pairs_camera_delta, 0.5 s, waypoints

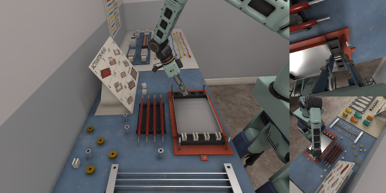R 200 -34 910, 50 72 48, 4 -58 81, 33. Base. Camera 564, -8 -81 -57

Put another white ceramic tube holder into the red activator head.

position x=-26 y=-34 z=-27 rotation rx=+0.5 ry=-1.8 rz=+5.7 grip=+1 | base forward=+0 left=+0 turn_left=+0.0
